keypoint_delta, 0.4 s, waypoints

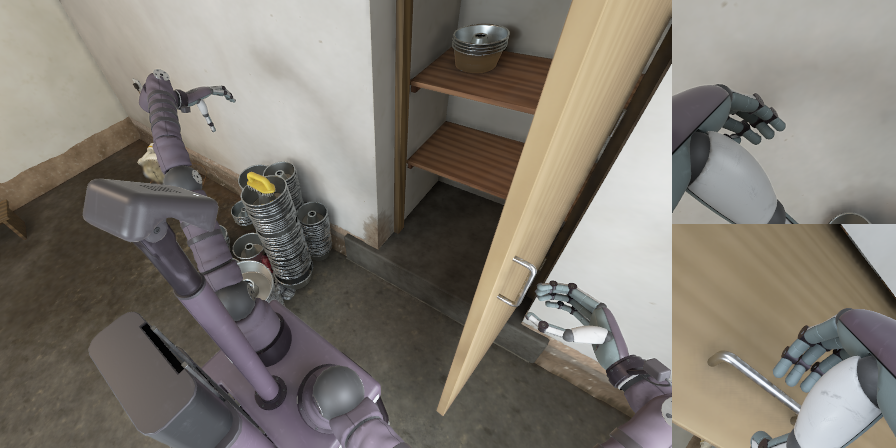R 322 649 350, -80 13 59, 59 -1 80, 54, tips 15 8 139, 21 77 141, 4 77 141, -13 77 136, -28 80 121. L -499 645 1194, 33 90 30, -53 44 -73, 114, tips 15 24 137, 21 -109 141, 4 -109 140, -13 -110 136, -28 -111 118. Camera 1710, -8 73 68, 99 11 0

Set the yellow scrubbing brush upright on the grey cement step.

R499500459497500496502500504t500500500i500500500m500501500r500500500l500500500 L500500500
